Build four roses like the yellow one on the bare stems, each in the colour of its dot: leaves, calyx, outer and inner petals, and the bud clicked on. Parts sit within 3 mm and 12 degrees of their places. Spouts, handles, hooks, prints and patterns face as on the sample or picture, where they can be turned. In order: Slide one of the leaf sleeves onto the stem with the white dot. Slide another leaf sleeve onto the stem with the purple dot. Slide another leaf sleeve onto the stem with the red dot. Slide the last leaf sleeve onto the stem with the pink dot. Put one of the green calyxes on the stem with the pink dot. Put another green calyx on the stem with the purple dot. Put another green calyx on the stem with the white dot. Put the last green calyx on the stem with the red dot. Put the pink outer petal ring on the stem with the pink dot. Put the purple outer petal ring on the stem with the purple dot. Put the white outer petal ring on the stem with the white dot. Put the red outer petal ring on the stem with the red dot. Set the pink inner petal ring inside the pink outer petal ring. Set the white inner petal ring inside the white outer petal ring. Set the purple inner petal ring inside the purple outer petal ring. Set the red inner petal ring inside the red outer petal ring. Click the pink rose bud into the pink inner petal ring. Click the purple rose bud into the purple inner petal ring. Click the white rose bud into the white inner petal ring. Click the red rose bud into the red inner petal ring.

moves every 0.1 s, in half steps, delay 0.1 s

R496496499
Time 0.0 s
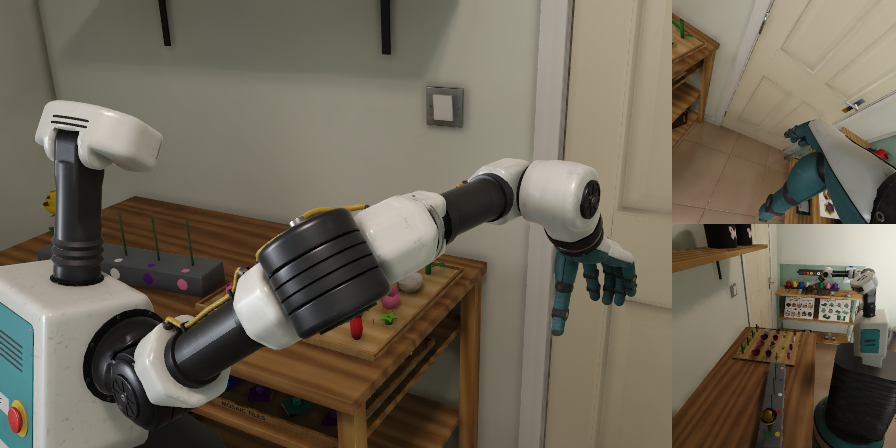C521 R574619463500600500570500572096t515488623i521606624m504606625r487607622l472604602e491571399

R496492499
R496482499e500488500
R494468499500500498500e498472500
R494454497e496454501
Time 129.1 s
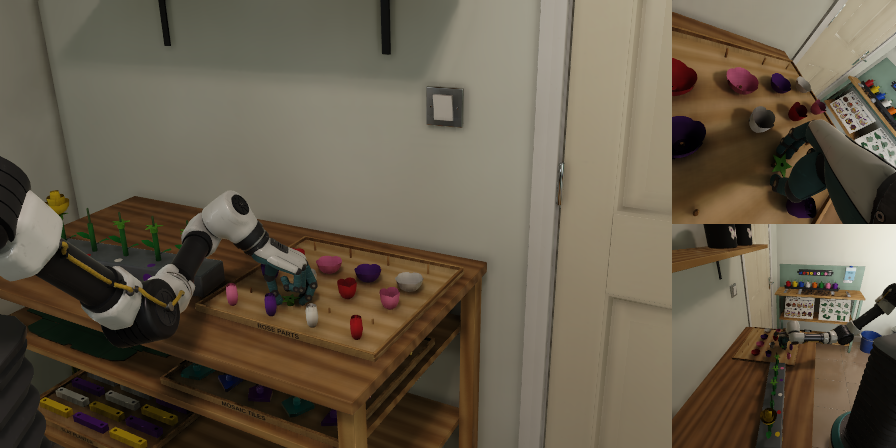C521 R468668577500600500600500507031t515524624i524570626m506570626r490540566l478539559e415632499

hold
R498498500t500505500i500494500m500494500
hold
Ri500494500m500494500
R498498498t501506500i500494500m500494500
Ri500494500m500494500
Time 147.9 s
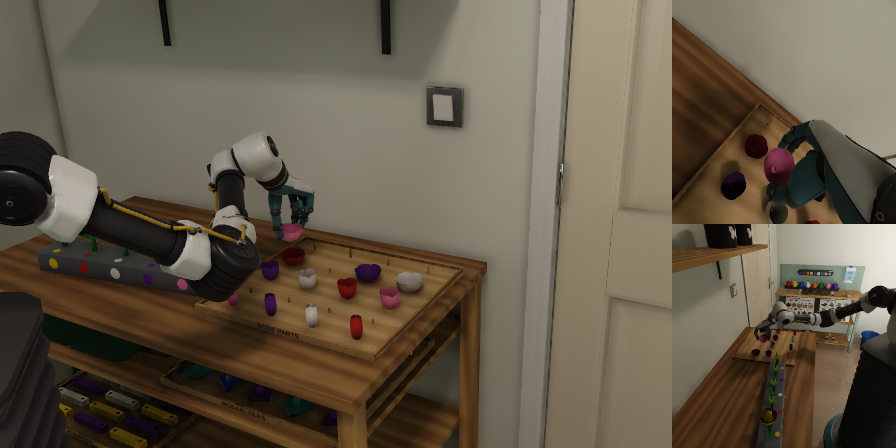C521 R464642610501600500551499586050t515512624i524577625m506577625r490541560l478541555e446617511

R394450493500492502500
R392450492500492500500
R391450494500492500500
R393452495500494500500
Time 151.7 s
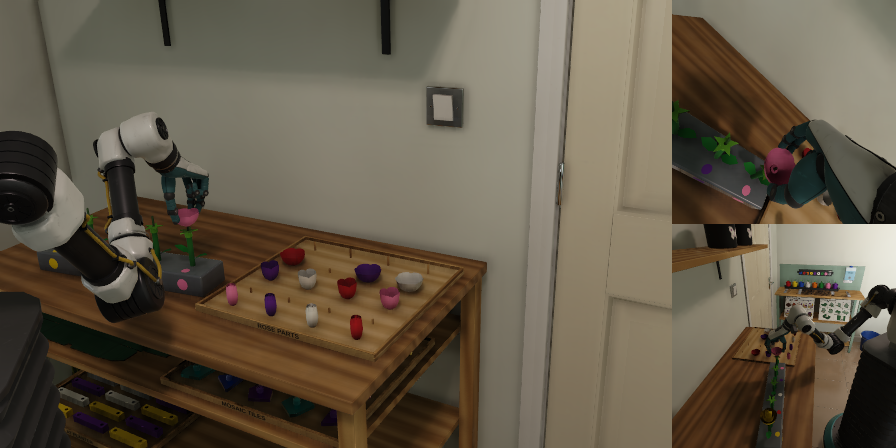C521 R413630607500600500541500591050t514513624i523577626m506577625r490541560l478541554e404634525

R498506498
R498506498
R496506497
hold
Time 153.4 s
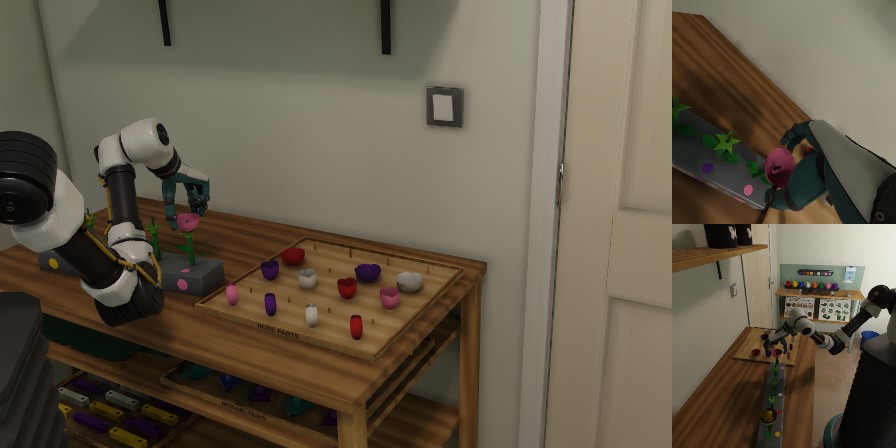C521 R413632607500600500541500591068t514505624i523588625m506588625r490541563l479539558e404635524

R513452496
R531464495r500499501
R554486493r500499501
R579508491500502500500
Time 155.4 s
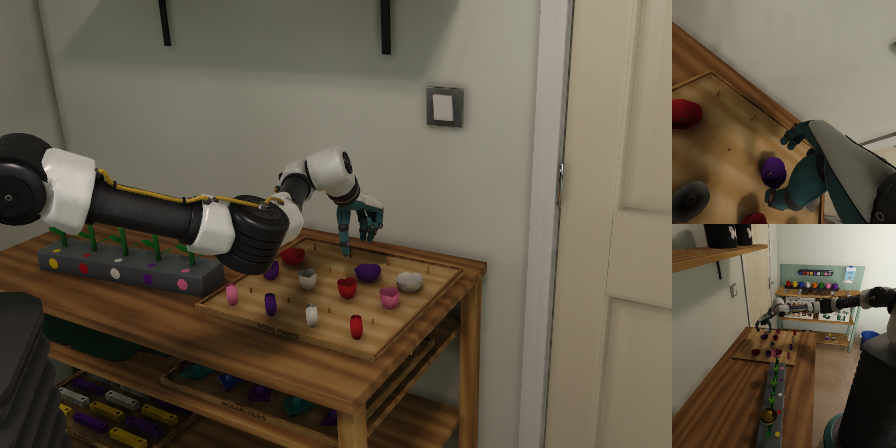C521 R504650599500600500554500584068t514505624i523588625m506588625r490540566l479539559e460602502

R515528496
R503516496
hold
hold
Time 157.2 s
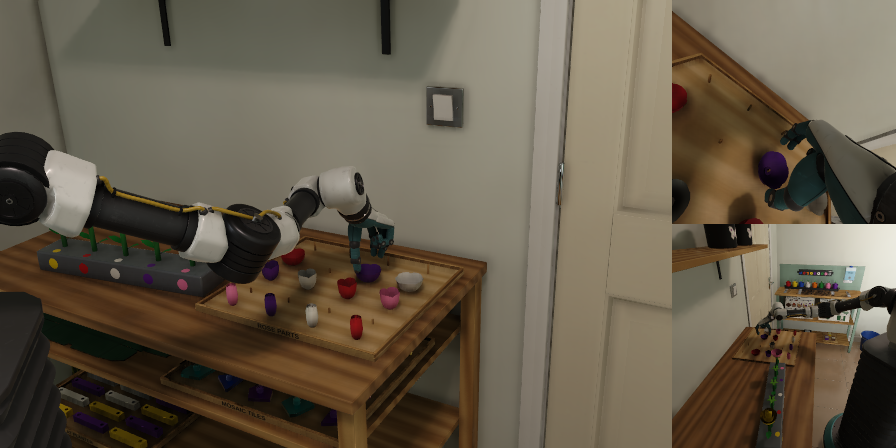C521 R508659599500600500554500584068t514505624i523588625m506588625r490540566l479539559e456607507

R496520497
R496512497
hold
hold
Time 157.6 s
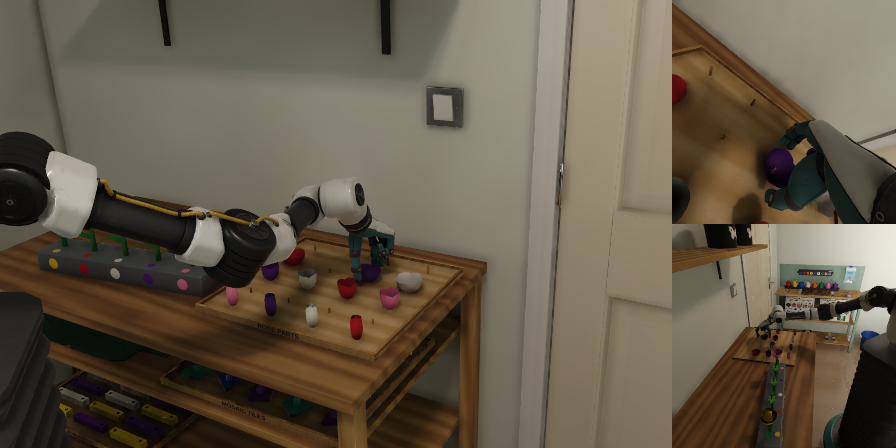C521 R508664599500600500554500584068t514505624i523588625m506588625r490540566l479539559e454610508

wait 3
Rt501506500i500493500m500495500
hold
Rt500506500m500495500
Rt500505500i500494500m500495500
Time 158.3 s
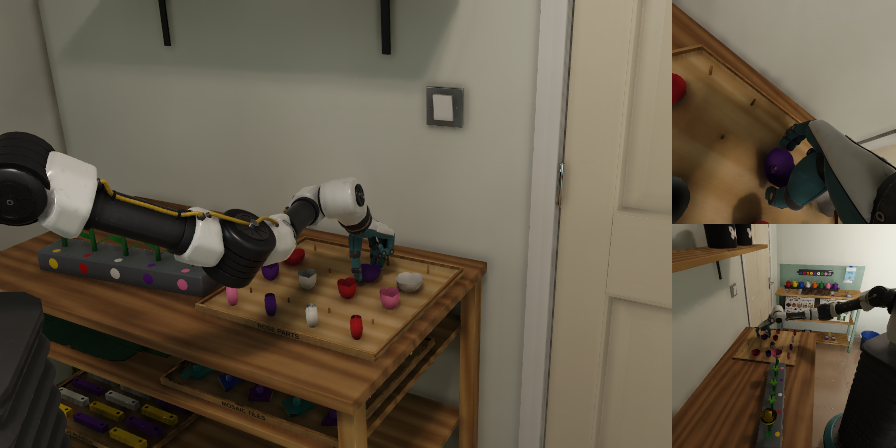C521 R508664599500600500554499584060t515509624i523583625m506585625r490540566l479539559e454610508

Rt500505500m500495500
Rt500504500i500495500m500495500
Rt500499500i500501500m500496500
Rt500501500i500500501m500500501
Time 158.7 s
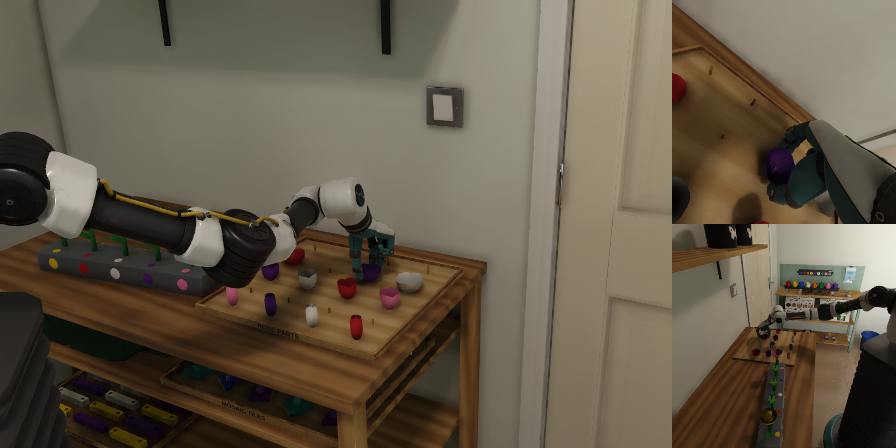C521 R508664599500600500554500584051t515513624i523579625m506580625r490540566l479539559e454610508

Rt500506500i500498500m500499500r500500498l500501499
Rr500500497l501501498
R496488497t500506500l501500497
R496474497i500497500m500497500r500500497l501500498
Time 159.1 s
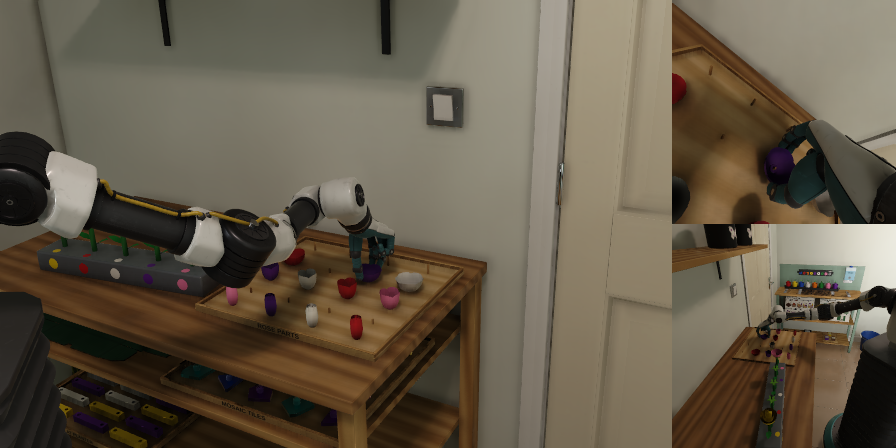C521 R508664599501600500554499584051t515513624i524579625m506579625r490541564l479539558e454610508

R494452497r500500497l500500498
R486434498l500501498
R467428501
R438436506
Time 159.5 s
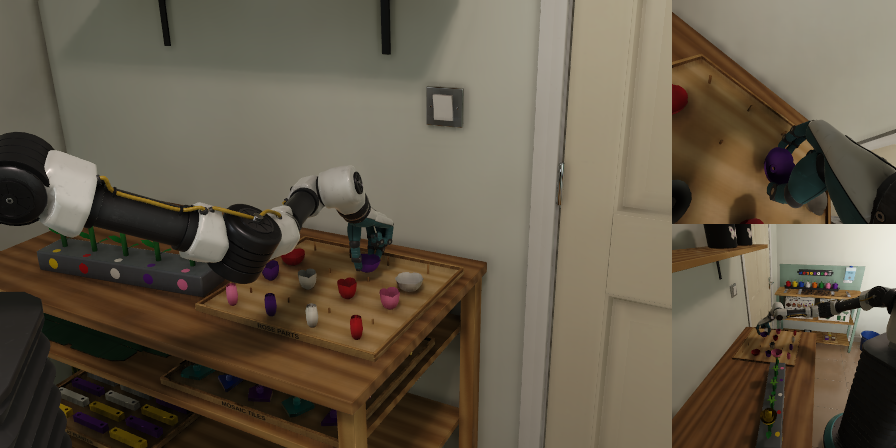C521 R507656599501600500554499584050t515513624i524578626m506579626r490540561l479540555e457606505

R415446510500498500500
R398450514500496500500
R390450514500496502500
R388450514498496502500
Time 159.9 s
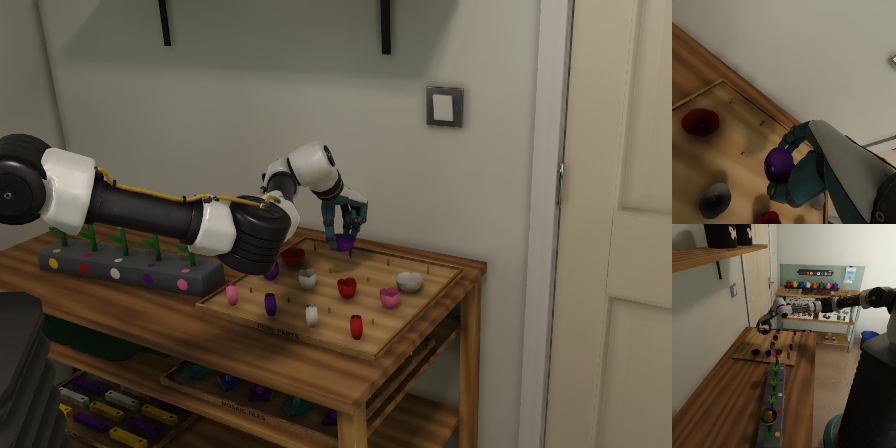C521 R492645601501600501553499585050t515513624i524578626m506579626r490540560l479540555e461601500

R390452514498496502500
R390452516500494500500
R392452517500494500500t501506500m500497499r500501499
R390452516500494500500
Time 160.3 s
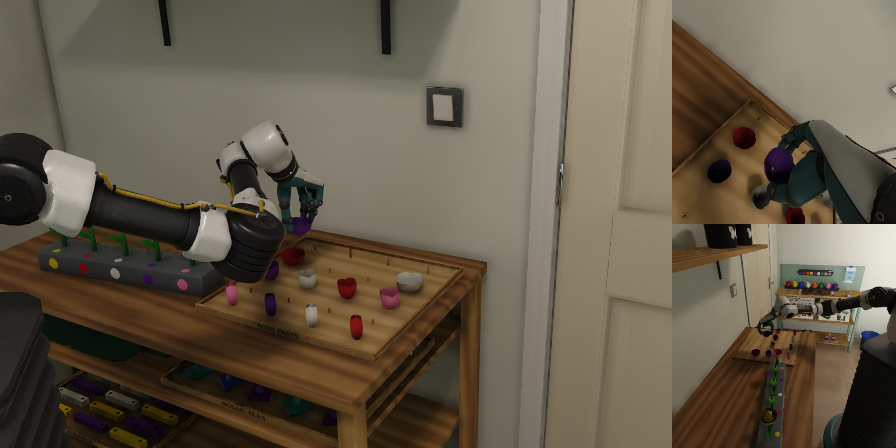C521 R470636604501600500551500586050t515513624i524578626m506579626r490540560l479540555e457607504

R388450516500494502500
R388452516
R388452516500496500500
R388458516500494500500
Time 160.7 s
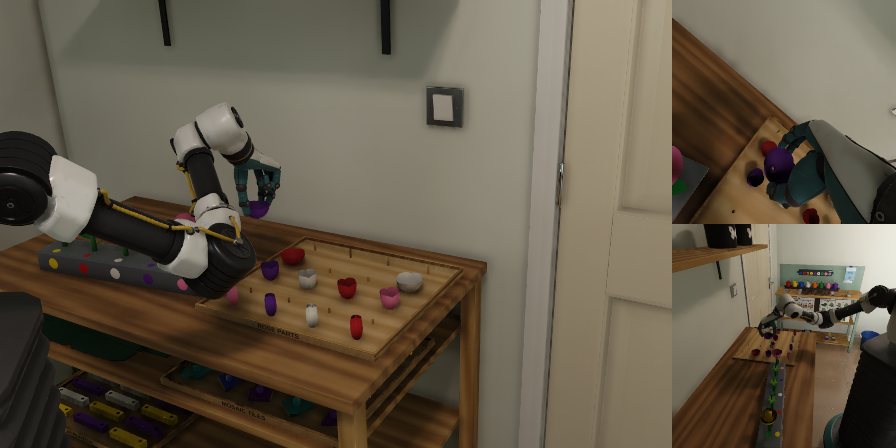C521 R448627608500600500547500588050t515513625i524578626m506579625r490541560l479540555e442619516

R388466516498494500500
R384478515498494500500
R380488517
R382492515500496500500
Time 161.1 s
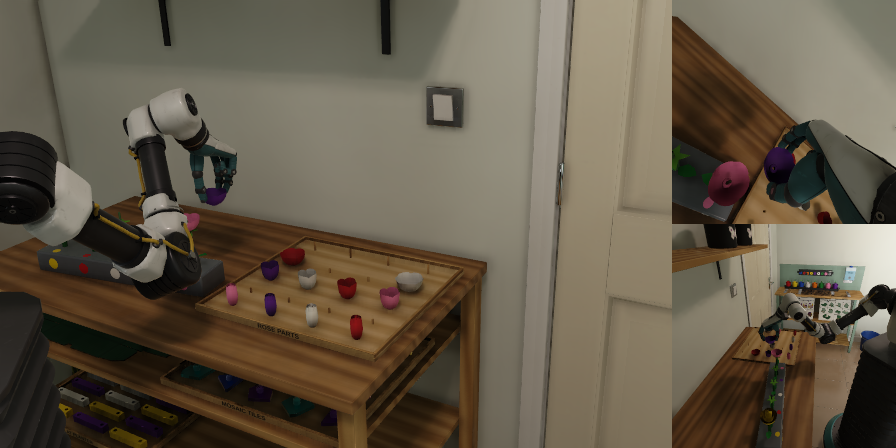C521 R422620611500600500544500590050t515513625i524578626m506579625r490541560l479540555e408627533

R384494515500496500500
R394496513
R411502512500498500500
R434514507500498500500
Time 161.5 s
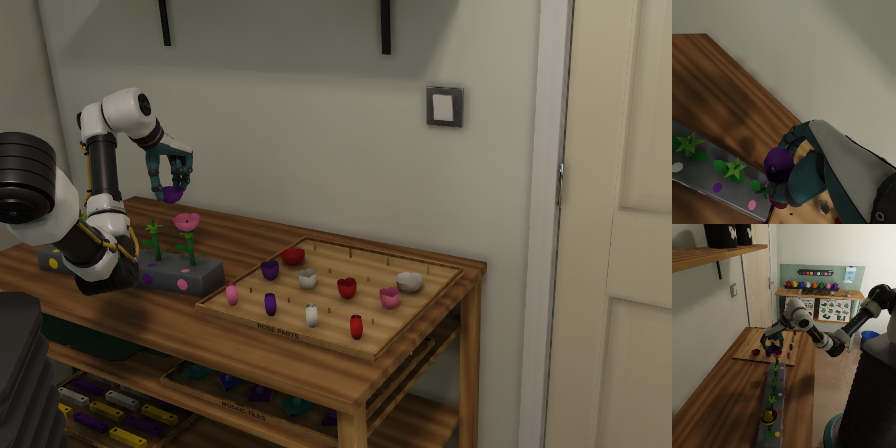C521 R402619615500600500542500591050t515513625i524578626m506579625r490541560l479540555e389627536

R457522505
R478524500
R492514499
hold
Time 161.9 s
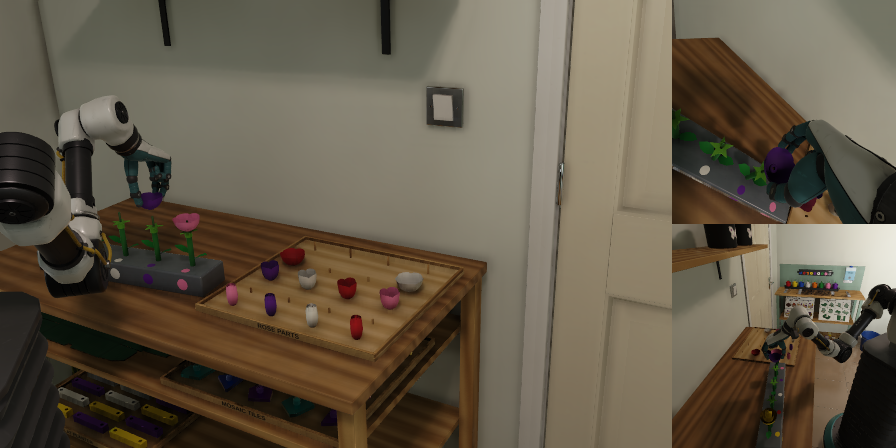C521 R392623616501600500541500591050t515513625i524578626m506579625r490541560l479540555e379628535

hold
hold
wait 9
R498498498
R498502500
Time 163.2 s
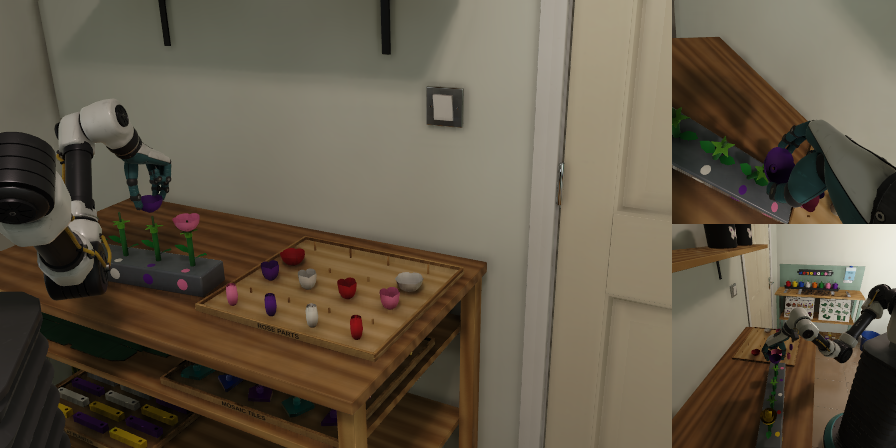C521 R392624616500600500541500591050t515513625i524578626m506579625r490541560l479540555e379628534

R500504502
R500506500
R498508498t499506499
R499508496
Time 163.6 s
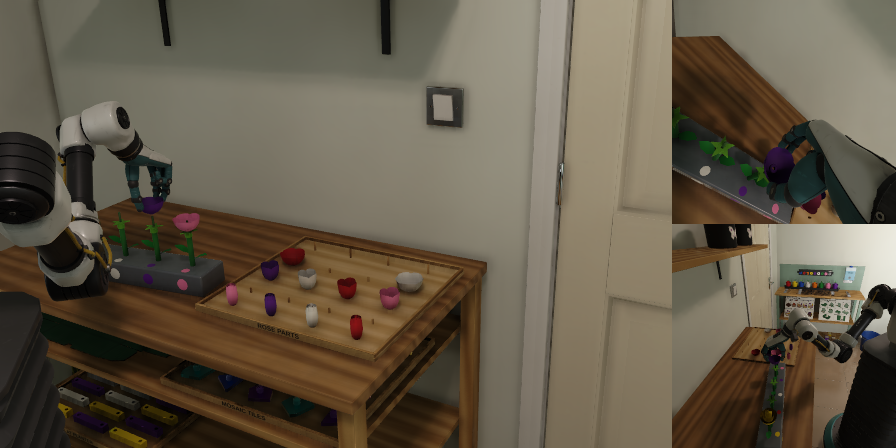C521 R393626616500600500541500591050t515513625i524578626m506579625r490541560l479540555e380629534

R498506498
R498506498
R498508498
R498508498
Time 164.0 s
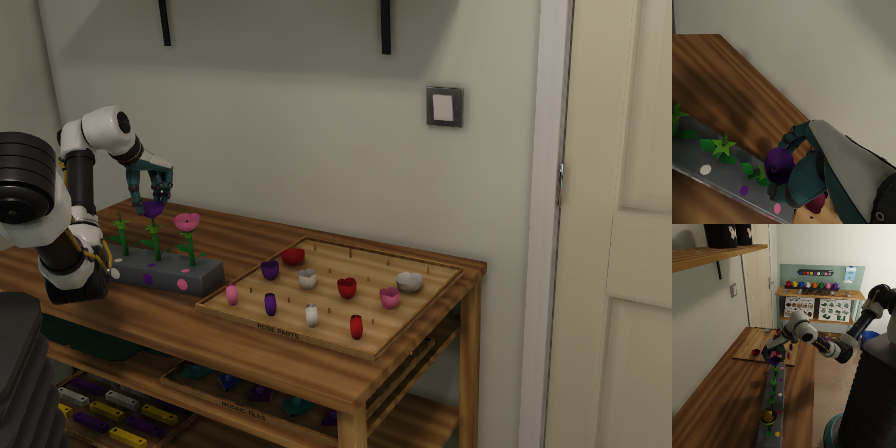C521 R393628616500600500541500591050t514514624i524578626m506579625r490541560l479540555e380630533

R498508498
R498508498
R498508498
R498508498t501505500
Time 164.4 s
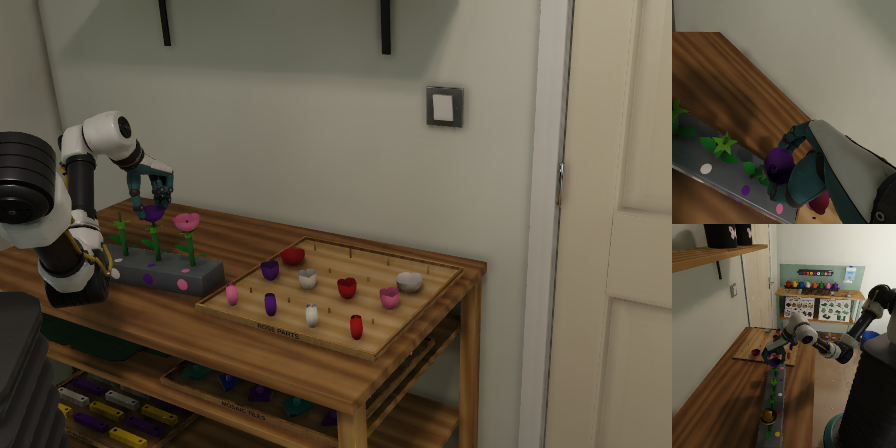C521 R393631616500600500541500591050t514514624i524578626m506579625r490541560l479540555e380631532

R496506497
R496506497
R498504498
R498502498
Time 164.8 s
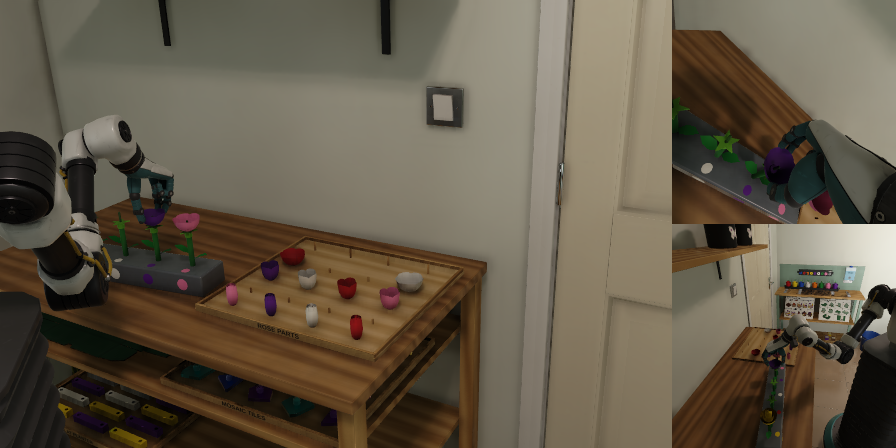C521 R393633616500600500541500591050t515513624i524578626m506579625r490541560l479540555e380632531

hold
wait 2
Rt501504500i500498500m500498500
R498498498t500502500i500499500m500499500
Rt500499500i500501500m500501500
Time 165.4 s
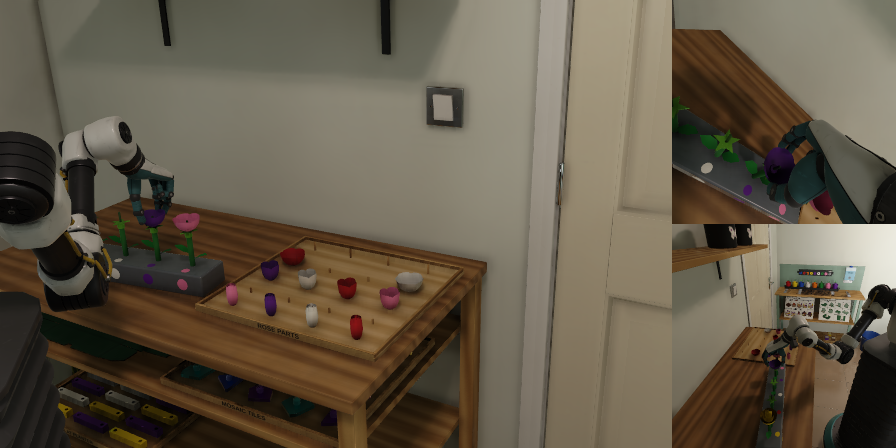C521 R393633616500600500541500591050t515513624i524578626m506579625r490541560l479540555e380632530

Rt500497500i500503500m500503500
R498498498t500495500i500506500m500506500
Rt500492500i500509500m500509500r500500502l500500502
Rt500494500m500507500l500499504
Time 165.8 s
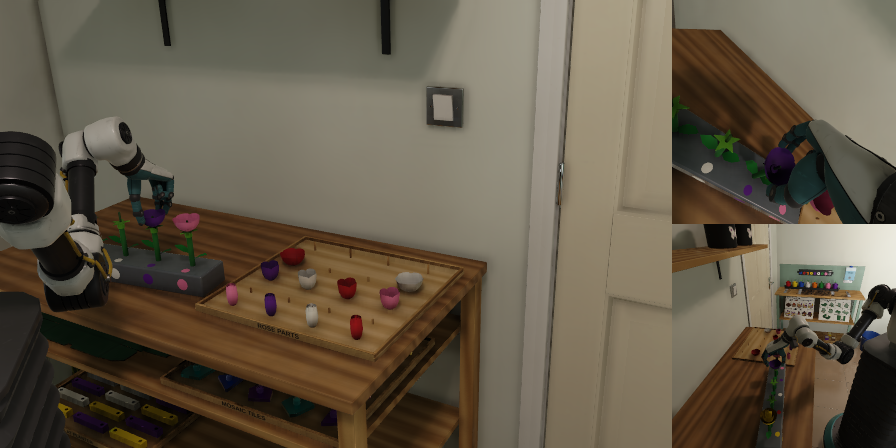C521 R393633616500600500541500591056t515510625i524581626m506582625r490541560l479540555e380632530

Rt500497500
R498494498r500500502
R498480498l500500502
R500466498r500500502
